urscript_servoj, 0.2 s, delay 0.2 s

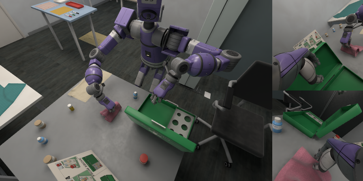R joints 80 24 -69 69 91 -62 -58, 528 -25 819, -1 0 -100, 0 100 0, 5, tips 14 29 125, 25 48 125, 4 50 126, -10 43 56. L joints 137 85 -105 134 75 -64 39, 420 264 1058, 0 0 -100, -97 25 0, 35, tips 15 -22 124, 24 -71 126, 6 -71 125, -10 -40 66. Torso joints 447. Base. Camera 824 367 1648, -52 -32 -79, -53 85 1
servoj([1.4004, 0.4232, -1.1956, 1.2088, 1.5798, -1.0888, -1.0207]) # right
rq_move(241) # right
set_thumb([0.014, 0.029, 0.125]) # right
set_index([0.025, 0.048, 0.125]) # right
set_middle([0.004, 0.050, 0.126]) # right
set_ring([-0.010, 0.043, 0.056]) # right
servoj([2.3945, 1.4903, -1.8287, 2.3411, 1.3086, -1.1250, 0.6743]) # left
rq_move(163) # left
set_thumb([0.015, -0.022, 0.124]) # left
set_index([0.024, -0.071, 0.126]) # left
set_middle([0.006, -0.071, 0.125]) # left
set_ring([-0.010, -0.040, 0.066]) # left
set_torso([0.447])
set_base([0.000, 0.000, 0.0000])

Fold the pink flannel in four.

servoj([1.3735, 0.2811, -1.2445, 1.0303, 1.5688, -0.9999, -1.0844]) # right
rq_move(255) # right
set_thumb([0.017, 0.051, 0.118]) # right
set_index([0.021, 0.040, 0.122]) # right
set_middle([0.005, 0.040, 0.121]) # right
servoj([2.3934, 1.4905, -1.8296, 2.3405, 1.3083, -1.1230, 0.6738]) # left
set_thumb([0.015, -0.021, 0.124]) # left
